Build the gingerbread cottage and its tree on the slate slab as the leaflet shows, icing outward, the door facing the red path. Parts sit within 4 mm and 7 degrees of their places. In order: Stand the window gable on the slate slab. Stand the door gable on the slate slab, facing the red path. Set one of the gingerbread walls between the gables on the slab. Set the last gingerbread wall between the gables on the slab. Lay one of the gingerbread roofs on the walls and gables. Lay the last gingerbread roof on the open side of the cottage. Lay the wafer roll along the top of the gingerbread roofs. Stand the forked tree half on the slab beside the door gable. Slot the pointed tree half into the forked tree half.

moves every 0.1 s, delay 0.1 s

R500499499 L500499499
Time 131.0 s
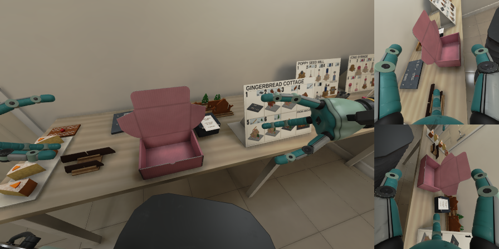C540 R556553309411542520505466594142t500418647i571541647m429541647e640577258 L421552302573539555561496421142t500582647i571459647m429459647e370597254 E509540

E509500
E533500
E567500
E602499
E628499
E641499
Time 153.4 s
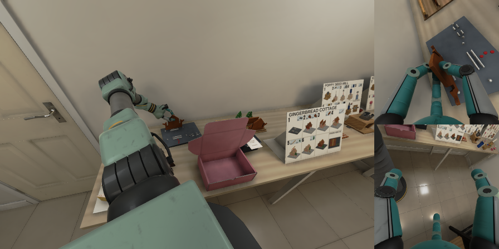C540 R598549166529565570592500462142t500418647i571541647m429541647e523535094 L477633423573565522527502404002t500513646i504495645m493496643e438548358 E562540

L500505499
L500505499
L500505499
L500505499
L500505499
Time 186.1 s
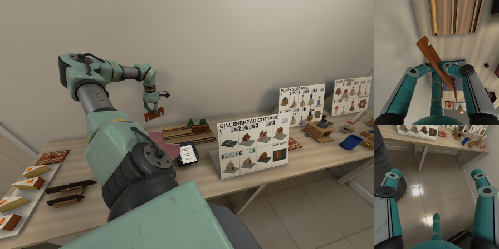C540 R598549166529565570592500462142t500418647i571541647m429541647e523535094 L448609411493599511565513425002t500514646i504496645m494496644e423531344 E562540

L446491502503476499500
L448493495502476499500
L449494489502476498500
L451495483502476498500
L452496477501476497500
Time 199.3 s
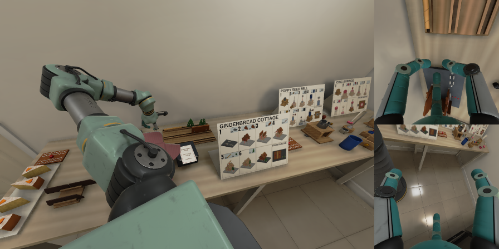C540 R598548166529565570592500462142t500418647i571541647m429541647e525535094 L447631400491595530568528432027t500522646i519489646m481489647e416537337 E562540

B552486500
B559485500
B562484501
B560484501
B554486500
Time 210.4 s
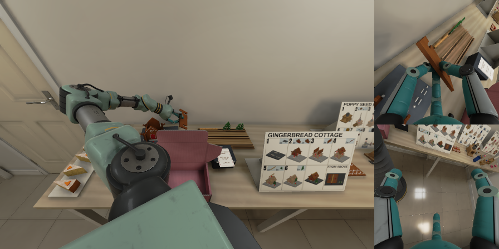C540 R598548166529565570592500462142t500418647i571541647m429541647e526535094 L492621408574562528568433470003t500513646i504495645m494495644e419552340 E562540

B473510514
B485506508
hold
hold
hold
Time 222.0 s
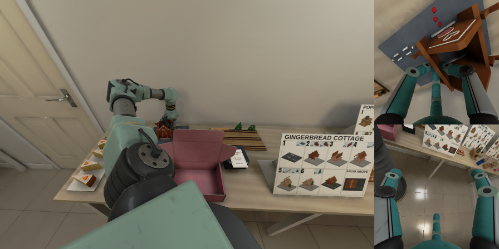C540 R598549166529565570592500462142t500418647i571541647m429541647e523535094 L476642412497600500400497495002t500513646i504495645m494495644e440555359 E562540

L500505499
L499505499
L500505499
L499504499
L500504499
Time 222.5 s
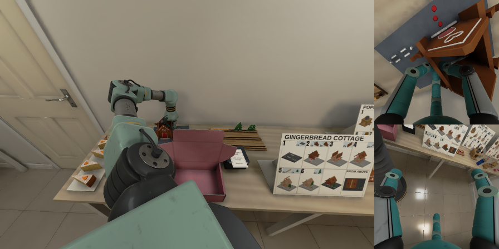C540 R598549166529565570592500462142t500418647i571541647m429541647e523535094 L476645412497600500400497495002t500513646i504495646m494495644e440556360 E562540

L500498499i479518481
hold
hold
hold
hold
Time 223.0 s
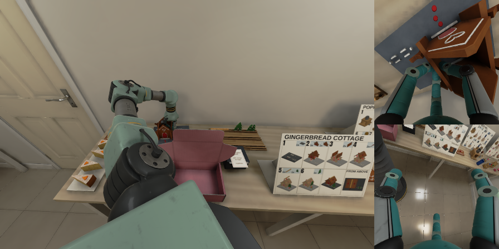C540 R598549166529565570592500462142t500418647i571541647m429541647e523535094 L476645412497600500400497495002t500513646i504495645m494495644e441556360 E562540

hold
L499499499t500482490i482514486m518511487
Lt500493497i493506496m507505496
Lt500501500i501500500m499500500
Lt500502500i502499500m498499500
Lt500503499i503499499m498499499
L499499499t500503500i503499500m497498500
Lt500503500i503499500
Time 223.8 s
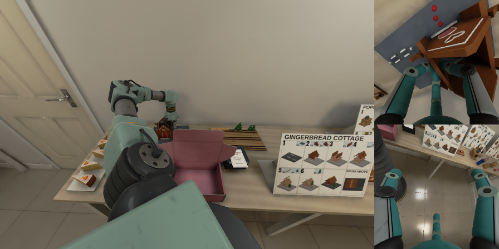C540 R598549166529565570592500462142t500418647i571541647m429541647e523535094 L476645412497600500400497495008t500516646i507494646m492494644e441556360 E562540

Lt500501500m498499500
Lt500498500
hold
hold
hold
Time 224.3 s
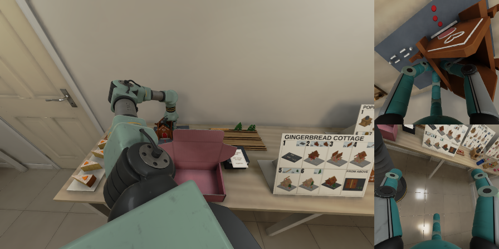C540 R598549166529565570592500462142t500418647i571541647m429541647e523535094 L475645412497600500400497495012t500516646i509493646m489492644e441556360 E562540

L500494499t500502500i503499500m498499501
L500488499t500507500i510495500m492496501
L500478499i510496501m491496502
L499470499i508497501
L499464499
L499461499i502499500m498499501
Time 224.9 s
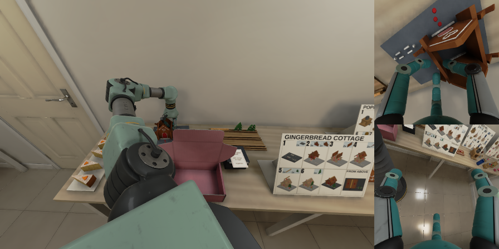C540 R598549166529565570592500462142t500418647i571541647m429541647e523535094 L475636412497600500400497495030t500523646i519489647m481488646e438553358 E562540

L502461498500500499500
L507462498500498499500
L516469498499496498500t500501501
L526477497499494497500
L527485498500495498500
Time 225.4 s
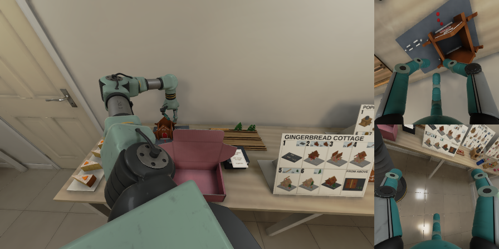C540 R598549166529565570592500462142t500418647i571541647m429541647e523535094 L479623411499600500400499492031t500524647i520488646m480488647e436550357 E562540

L521490498500496499500
L511494498
L504497498
hold
hold
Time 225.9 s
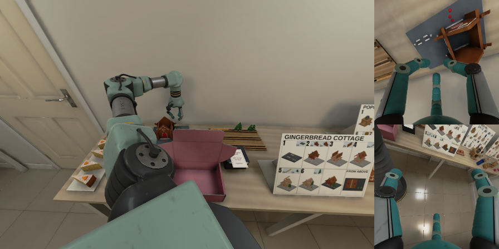C540 R598549166529565570592500462142t500418647i571541647m429541647e523535094 L486620411500600500401500488032t500524647i520488646m480488647e439552359 E562540

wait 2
B498502501
B492506505
B483513510
B472520515
B463527520
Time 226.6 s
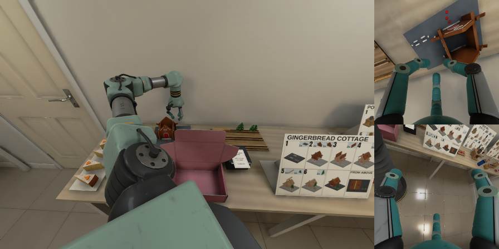C540 R597550166528565570592501462142t500418647i571541647m429541647e520536094 L485619411499600500401499488032t500524647i520488646m480488647e437552359 E562540

B455533525
B450537529
B445540531
B442542532
B441543533
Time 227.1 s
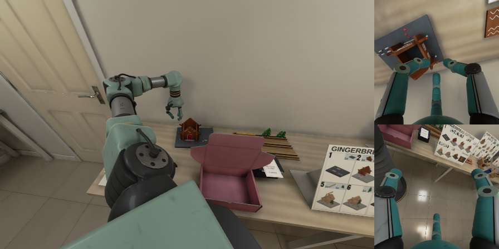C540 R597549166529565570592500462142t500418647i571541647m429541647e522536094 L485620411500600500401500488032t500524647i520488646m480488647e439552358 E562540

B442542532
B445540531
B449537529
B455533526
B462528521
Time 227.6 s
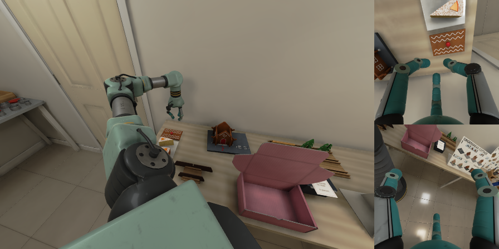C540 R598549166529565570592500462142t500418647i571541647m429541647e522535094 L486620411500600500401500488032t500524647i520488646m480488647e437552358 E562540

B471521516
B480514511
B490507506
hold
hold
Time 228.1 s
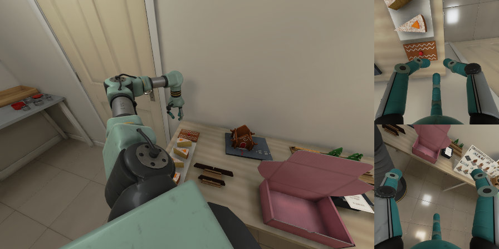C540 R598549165529565570592500462142t500418647i571541647m429541647e525536094 L487620411501600500401501488032t500524647i520488646m480488647e441552359 E562540

hold
hold
hold
hold
hold
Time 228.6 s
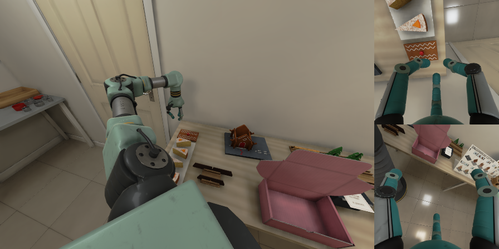C540 R597549166529565570592500462142t500418647i571541647m429541647e522536094 L486620411500600500401500488032t500524647i520488646m480488647e439552359 E562540

hold
hold
L505505499
L511513499500499500500
L521526500500497500500
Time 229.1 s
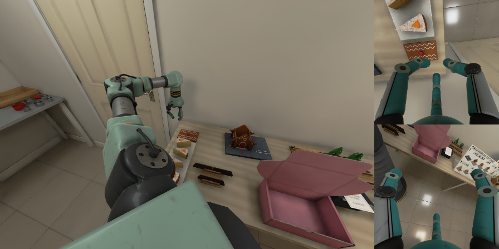C540 R598549166529565570592500462142t500418647i571541647m429541647e522535094 L486620411500600500401500488032t500524647i520488646m480488647e439552359 E562540

L530536502500495500500
L536543502500494500500
L537546500501493500500
L530543498501494500500
L520538497501496500500
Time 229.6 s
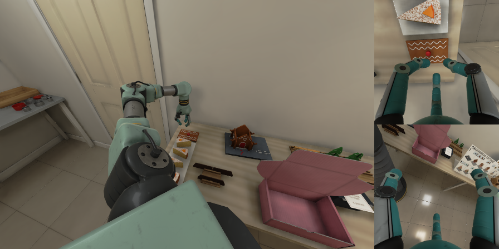C540 R598549166529565570592500462142t500418647i571541647m429541647e522535094 L500638412500600499402500480032t500524647i520488646m480488647e452563364 E562540

L509529497
L503520498501499500500
L500510499
hold
hold
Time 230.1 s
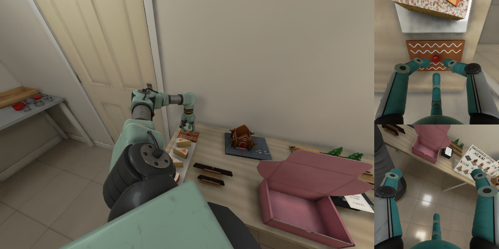C540 R597549166529565570592500462142t500418647i571541647m429541647e522536094 L504649411500600500403500477032t500524647i520488646m480488647e456568365 E562540

hold
L500503497
L500509496500499499500
L500517496
L500521497
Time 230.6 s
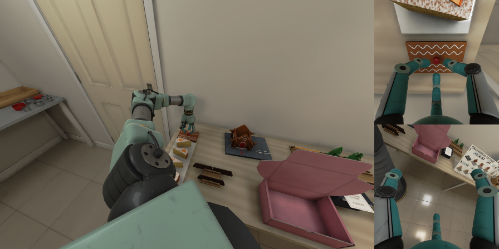C540 R598549166529565570592500462142t500418647i571541647m429541647e522536094 L504651411500600500403500477032t500524647i520488646m480488647e456568365 E562540

L500519498
L500513499
L499506499
Lt500495500i497502500m503503500
Li496503500m504503500
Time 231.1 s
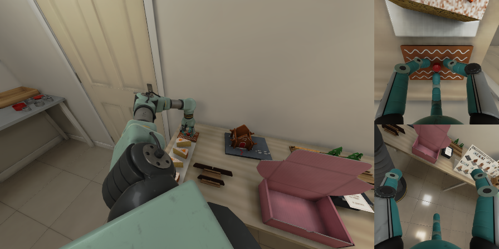C540 R598549166529565570592500462142t500418647i571541647m429541647e522536094 L504657411500600501403500476031t500523647i520488646m480488647e457571366 E562540

L500503500t500495500
Lt500494500i496503500m504503500
Lt500494500i496502500m504503500
Lt500494499i496502500m504503500
Lt500493499i496502500m500501500
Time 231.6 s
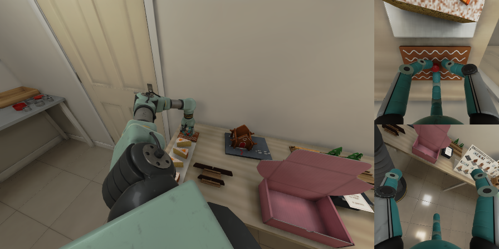C540 R598549166529565570592500462142t500418647i571541647m429541647e523536095 L504656411499600500403500476020t500519648i515492647m485491647e458571366 E562540

Lt500493499i499500500
Lt500494500i500499500
Lt500494500
Lt500494500
Lt500493499
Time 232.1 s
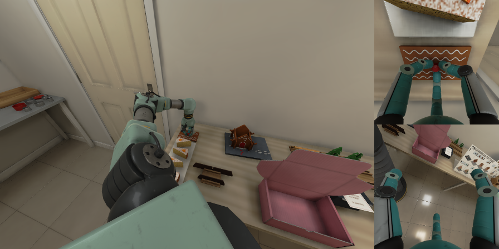C540 R598549166529565570592500462142t500418647i571541647m429541647e523536095 L504656411500600500403500476016t500513648i515492647m484492647e458571366 E562540

Lt500492499
Lt500490494i489506494m512506494
Lt500483490i478512487m522512487
Lt500478485i471517479m529516479
Lt500479487i472516480m527515481
Lm527514481
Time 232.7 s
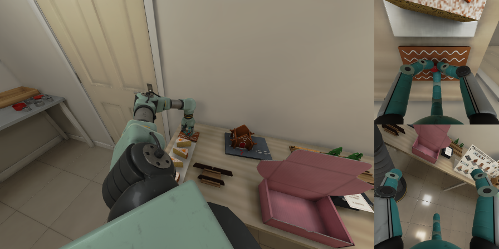C540 R598549166529565570592500462142t500418647i571541647m429541647e523536094 L504657411500600500403500476010t500509646i514493646m486494646e458571365 E562540

Lm527513481
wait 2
L502498499
L502492499
L504480499499503498500
L505467499499506496500
L515459496499512493500
L526459492500516491500
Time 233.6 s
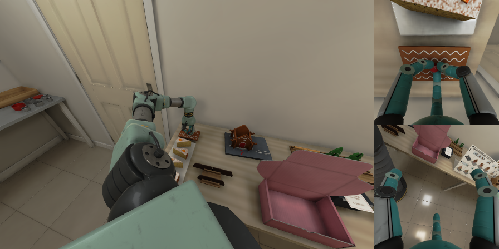C540 R598549166529565570592500462142t500418647i571541647m429541647e522535093 L505650410503600499402502481010t500509646i514493646m486493646e455567364 E562540

L535465491500519489500i472514480m528512481
L538474491500520489500
L537482492501521489500
L534486492502520489500
L531487493503520488500
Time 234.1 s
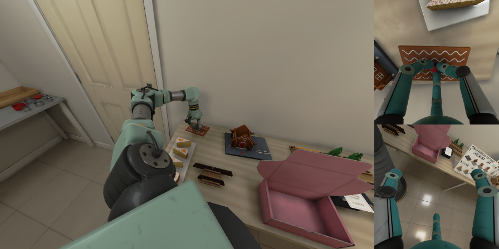C540 R598549166529565570592500462142t500418647i571541647m429541647e522535094 L521638407518598497402518509010t500508646i514493646m487493646e457567365 E562540

L529488493503519488500
L528488493503519488500
L527489493503519488500
L525489494504519488500
L524490493505519488500
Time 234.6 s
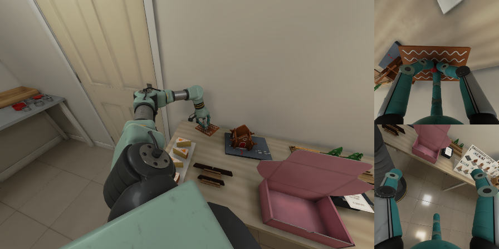C540 R597549166529565570592500462142t500418647i571541647m429541647e522536094 L533634405532595494412532535010t500508646i514493646m487493646e459568366 E562540

L523490493506519488500
L522490492507518487500
L522489492507518487500e501500500
L522489492507518487500
L522488492508518487500t500481488i471513480m528511481
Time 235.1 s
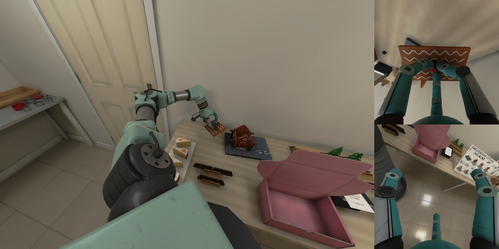C540 R597549166529565570592500462142t500418647i571541647m429541647e522536094 L543630402547588491432542561010t500508646i514493646m487493646e460569366 E562540

L524488492508517487500
L526488491509516487500
L530487491509516487500
L534490490510516487500
L539493490510515488500
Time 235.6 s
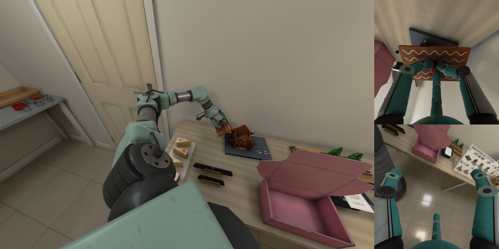C540 R597549166529565570592500462142t500418647i571541647m429541647e522535094 L557624398561578488462543582010t500508646i514492646m487492646e464572366 E562540

L539501490509512489500
L536507491507509491500
L526511493505506494500
L518510496503504496500
L508506498502502498500
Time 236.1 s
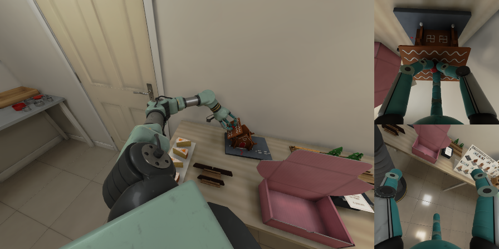C540 R597549166529565570592500462142t500418647i571541647m429541647e522536094 L571626395569571486480537591010t500508646i514492646m487492646e471578366 E562540

Lt501482489m529511480
hold
L499498499
hold
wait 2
L501499501499499501500i470513479
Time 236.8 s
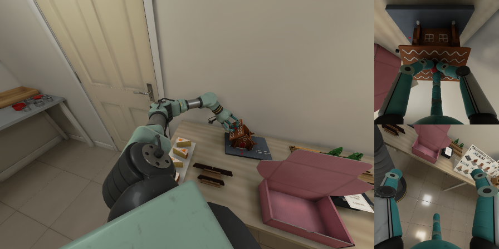C540 R597549166529565570592500462142t500418647i571541647m429541647e522536094 L574628395570570486483536592010t500508646i514492646m487492646e473580366 E562540

L502500501498498501500
L503501500
L504502499
L504503498t501483490
L504503498
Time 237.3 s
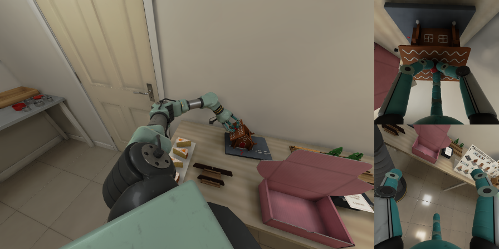C540 R597549166529565570592500462142t500418647i571541647m429541647e522536094 L575629395569571486481537591010t500508646i514492646m487492646e475581366 E562540

L504503498
L504503498
L504503499
L504503499
L504503498
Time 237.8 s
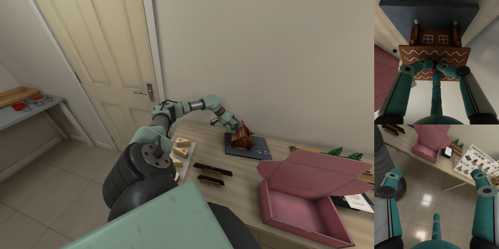C540 R597549166529565570592500462142t500418647i571541647m429541647e522536094 L577631395569571486481537591010t500508646i514492646m487492646e477582365 E562540

L504503498
L504503498
L503502499
L501501499t501484491i469512479
L499498499
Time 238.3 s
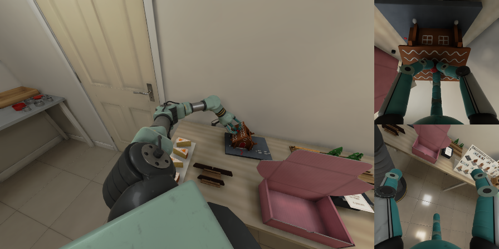C540 R597549166529565570592500462142t500418647i571541647m429541647e522536094 L579633394569571486481537591010t500508646i514492646m487492646e479584365 E562540

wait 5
L499499499t501489494i478510486m521509487
Lt500497498i493503497m507502497
Lt500501500i501500500m499500500
Lt500502500i502499500m498499500
Lt500503500i502498500m498498500
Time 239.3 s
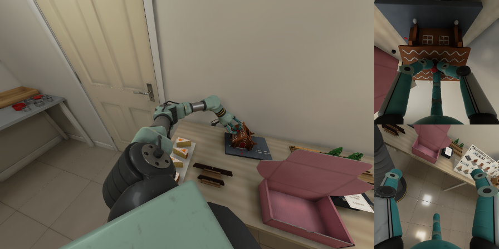C540 R597549166529565570592500462142t500418647i571541647m429541647e522536094 L579632394569571486481537591015t500510646i516492647m485492646e479584365 E562540

Lt500505500i503498500m497498500
Lt500512500i506496500m494496500
Lt500513500i507496500m494496500
Lt500511500i506496500m496497500
Lt500507500i502498500
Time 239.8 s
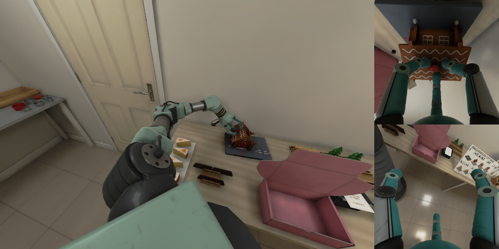C540 R597549166529565570592500462142t500418647i571541647m429541647e522536094 L578632394569571486481537591033t500524646i522488646m479488646e479584365 E562540

Lt500499499i497501499m503502499
Lt500488497i487507495m512507495
Lt500480493i478513489m521513489
Lt500479490i476514485m523514485
Lt500489494i484509490m516508490
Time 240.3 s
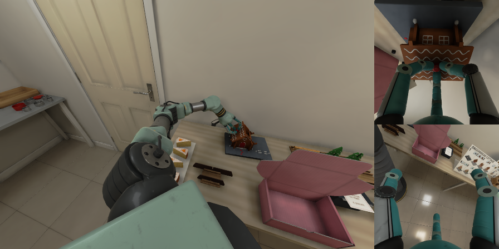C540 R597549166529565570592500462142t500418647i571541647m429541647e522536094 L579633394569571486481537591012t500514643i512493642m488494642e479584365 E562540

Lt500491496i488506494m512506494
Lt500495499i492504497m508503497
Lt500497500i495503499m506502499
Lt500499500i497502499m504501499
Lt500501500i499500500m501500500
Lt500502500i501499500m499499500
Lt500503501i502498501m498498501
Lt500501501i501499501
Li500501500m501500500
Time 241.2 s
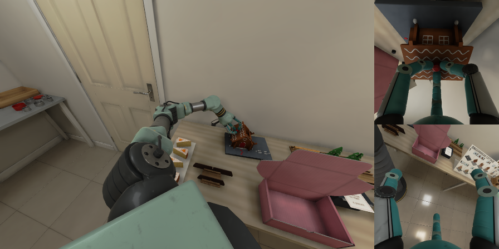C540 R597549166529565570592500462142t500418647i571541647m429541647e522536094 L579633394569571486481537591018t500517645i515491644m485492645e479584365 E562540

Lt500497499i498502499m503501499
Lt500497499i497502499m503502499
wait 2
L499499499m503501499
L499499498t500498500
L499499497
L499498497i497502499
L499498497t500498499m504502499
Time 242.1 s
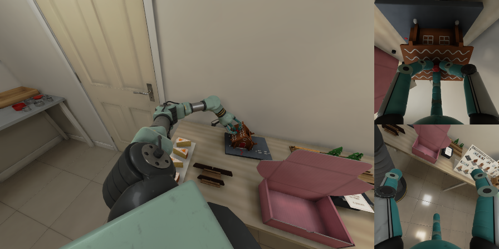C540 R597549166529565570592500462142t500418647i571541647m429541647e522536094 L578633394569571486481537591015t500515645i514492644m486492644e478584365 E562540

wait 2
Lt500497499i496502499
hold
Lt500498499i497501499m503501499
Lt500499500i499500500m501500500
Lt500501500i501500500m499500500
Lt500502500i502499500m498499500
Lt500504500i503498500m497498500
Lt500504500i503498500m497498500
Lt500504500i503498500m497498500
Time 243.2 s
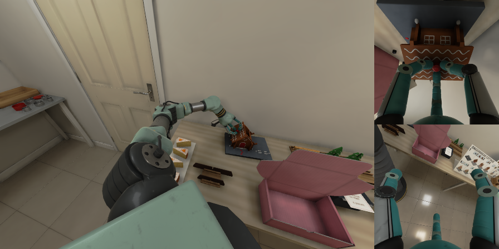C540 R597549166529565570592500462142t500418647i571541647m429541647e522536094 L578633393569571486481537591020t500518645i516491645m484491645e478584365 E562540

Lt500504500
hold
hold
hold
L495495500t500499500
L491491501
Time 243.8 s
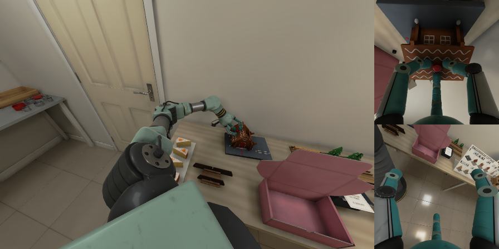C540 R597549166529565570592500462142t500418647i571541647m429541647e522536094 L578632393569571486481537591027t500522645i518490645m482490645e478583365 E562540

L484484502t500500501i501500501m499499501
L480477503t500501501i502499501m498499501
L477463504t500502501
L478449503m498499501
L487437501501501500500
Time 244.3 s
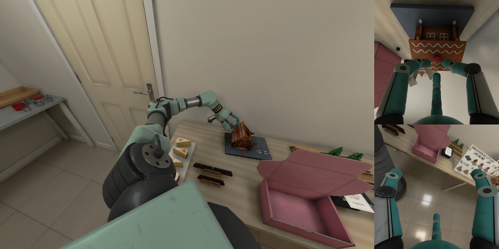C540 R597549166529565570592500462142t500418647i571541647m429541647e522536094 L571623395569571486481537591030t500523646i520489646m480489646e472579366 E562540

L497432498
L506432496501502500500
L508434495501501500500i501499501
L508442496
L506451496
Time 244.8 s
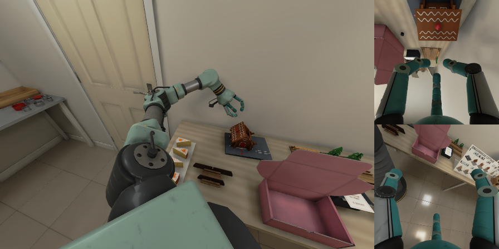C540 R597549166529565570592500462142t500418647i571541647m429541647e522535094 L571595394569571486482536592031t500523646i521488646m479488647e470569368 E562540

L504464497
L503474498
L501486499
L500493499
hold
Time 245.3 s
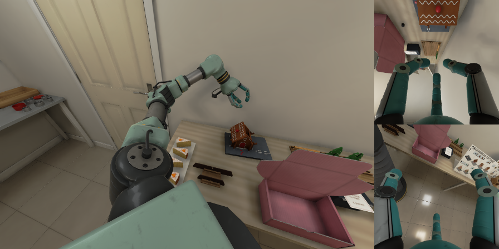C540 R597549166529565570592500462142t500418647i571541647m429541647e522536094 L573583393569571486482536592032t500523646i521488647m479488647e475564369 E562540

hold
B501499500
B503495500
B506490501
B510484502
L503498497501500500500 B514479503
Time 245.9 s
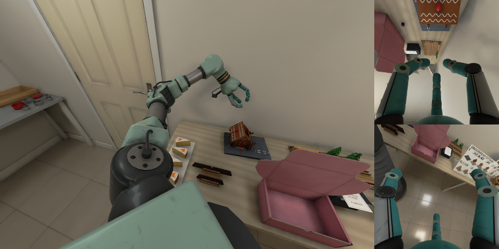C540 R598549166529565570592500462142t500418647i571541647m429541647e523535093 L573583393569571486482536592032t500523646i521488647m479488647e476564368 E562540

B518473503
B521467504
B524462504
B527458505
L499498498 B530454505
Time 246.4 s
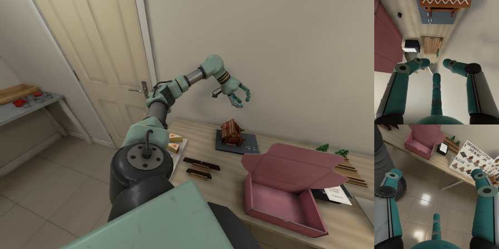C540 R598549166529565570592500462142t500418647i571541647m429541647e523535094 L573583393569571486482535592032t500523646i521488647m479488647e475564369 E562540

B533450506
B536446506
B538443507
B539440507
B541437507
